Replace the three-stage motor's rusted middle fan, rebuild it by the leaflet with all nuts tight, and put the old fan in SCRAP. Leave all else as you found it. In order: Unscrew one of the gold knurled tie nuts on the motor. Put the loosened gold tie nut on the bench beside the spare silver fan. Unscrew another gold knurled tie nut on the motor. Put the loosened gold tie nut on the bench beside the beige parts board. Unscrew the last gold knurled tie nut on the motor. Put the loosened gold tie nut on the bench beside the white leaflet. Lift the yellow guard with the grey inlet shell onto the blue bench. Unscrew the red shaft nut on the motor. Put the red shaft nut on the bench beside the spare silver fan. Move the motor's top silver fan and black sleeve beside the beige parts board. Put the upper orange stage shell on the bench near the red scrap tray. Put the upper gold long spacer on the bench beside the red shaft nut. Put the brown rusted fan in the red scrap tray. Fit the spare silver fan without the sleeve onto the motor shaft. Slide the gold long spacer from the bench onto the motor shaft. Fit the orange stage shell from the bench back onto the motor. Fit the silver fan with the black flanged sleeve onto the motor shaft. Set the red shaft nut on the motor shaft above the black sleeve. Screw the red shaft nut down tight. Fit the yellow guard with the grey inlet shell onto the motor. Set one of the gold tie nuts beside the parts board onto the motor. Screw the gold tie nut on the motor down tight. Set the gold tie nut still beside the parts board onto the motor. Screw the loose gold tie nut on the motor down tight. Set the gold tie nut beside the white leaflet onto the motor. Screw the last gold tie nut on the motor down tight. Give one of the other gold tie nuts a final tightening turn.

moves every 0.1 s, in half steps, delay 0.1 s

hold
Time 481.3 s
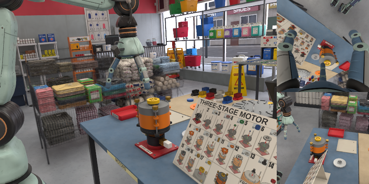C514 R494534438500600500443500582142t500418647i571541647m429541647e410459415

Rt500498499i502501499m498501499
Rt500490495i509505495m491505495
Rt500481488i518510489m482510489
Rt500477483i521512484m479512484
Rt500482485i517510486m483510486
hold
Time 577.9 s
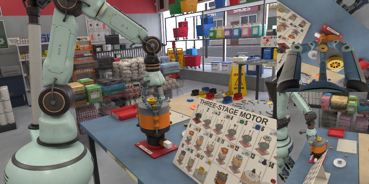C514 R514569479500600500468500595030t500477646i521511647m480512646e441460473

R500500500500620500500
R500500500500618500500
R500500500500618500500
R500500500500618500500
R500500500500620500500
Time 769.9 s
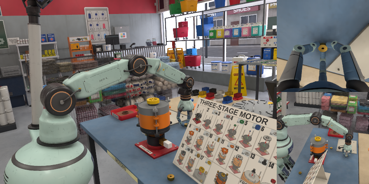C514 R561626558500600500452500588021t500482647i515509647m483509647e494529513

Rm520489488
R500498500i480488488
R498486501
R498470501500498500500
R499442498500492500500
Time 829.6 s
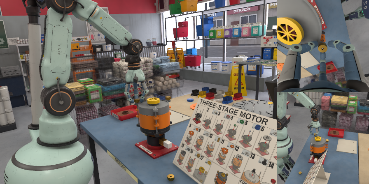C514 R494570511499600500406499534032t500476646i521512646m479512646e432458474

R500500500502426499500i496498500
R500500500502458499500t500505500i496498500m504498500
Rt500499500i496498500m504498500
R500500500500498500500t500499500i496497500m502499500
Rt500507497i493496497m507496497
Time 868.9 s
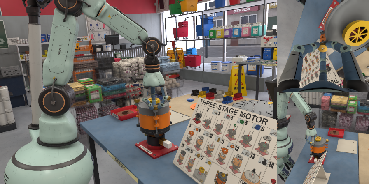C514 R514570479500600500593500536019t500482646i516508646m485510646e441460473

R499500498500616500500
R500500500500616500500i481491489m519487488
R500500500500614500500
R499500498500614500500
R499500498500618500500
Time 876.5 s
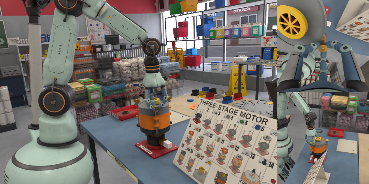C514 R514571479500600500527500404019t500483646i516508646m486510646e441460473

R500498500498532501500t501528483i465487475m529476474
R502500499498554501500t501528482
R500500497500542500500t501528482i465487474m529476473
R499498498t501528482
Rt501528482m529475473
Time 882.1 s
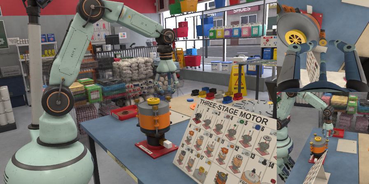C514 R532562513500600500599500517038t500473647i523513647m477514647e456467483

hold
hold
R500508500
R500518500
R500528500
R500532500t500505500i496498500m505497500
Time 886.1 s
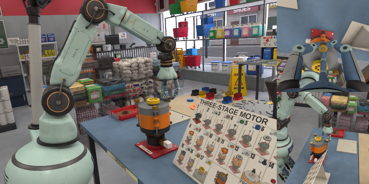C514 R532571513500600500517500401019t500483646i516507646m486510646e459469484

hold
R500498500500532500500i464486473m529475473
R500498500500558500500
R502496499500544500500
hold
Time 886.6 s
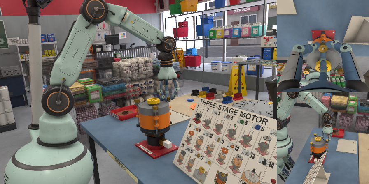C514 R532571513500600500496500400019t500483646i516507646m486510646e459469484

hold
R500496500499532498500i464487473
R500498500499558498500
R500498500500544500500
Ri463491475m527471473
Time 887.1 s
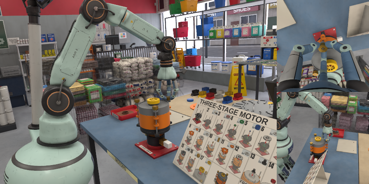C514 R532571513500600500465500406018t500483646i516504645m488513646e459469484

hold
Rt501526484i462494475m526468473
Rt501521489i470492481m524475479
R500496500t500507497i489498496m508491496
Rt500499500i501500500m499501500
Rt500497500i503502500m497501500
Rt500495499i504503499m496502499
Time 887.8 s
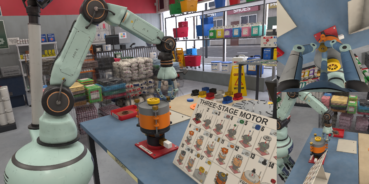C514 R532570513500600500462500408021t500482646i518504646m487514647e459469484

Rt500493500i505506500m492500500
Ri504507501m492499500
Rt500497501i502505501m494498501
Ri500503501
hold
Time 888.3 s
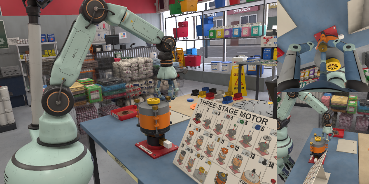C514 R532570513500600500462500408035t500474646i523511646m478514646e459469484

Ri500501500
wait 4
R498502501
hold
hold
hold
R500488500
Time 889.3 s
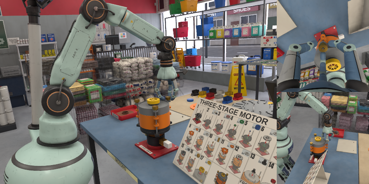C514 R532570513500600500462500408036t500474646i523513646m477513647e459469484

R500474500
R499458498
R495446496t500494500i505503500m495503500
R478442491t500482500i515509500m485509500
R461446485t500471500i525515500m475514500
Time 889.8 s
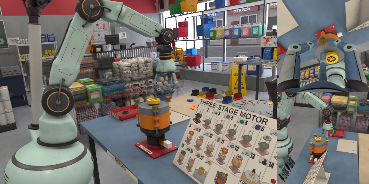C514 R531560512500600500462500408041t500471647i525514646m475515647e456467482

R443460475t500474500i523514500m477513500
R435478471
R438492475m493504499
R446498479
R463500485
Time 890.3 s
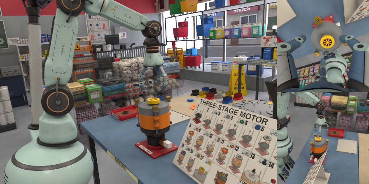C514 R515553506501600500462501408099t500442647i550529647m451529647e440460476

R480500490
R492500496
hold
hold
hold
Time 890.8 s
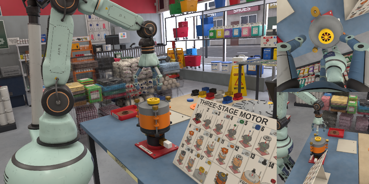C514 R511553504500600500462500408100t500442647i550529647m450529647e435459474

hold
hold
hold
hold
hold
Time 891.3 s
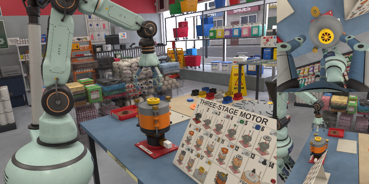C514 R511553504500600500462500408100t500442647i550529647m450529647e435459474

hold
hold
hold
hold
hold
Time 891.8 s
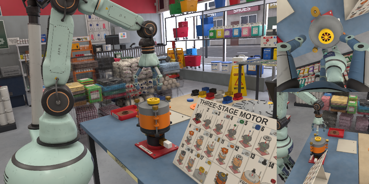C514 R511553504500600500462500408100t500442647i550529647m450529647e435459474

done
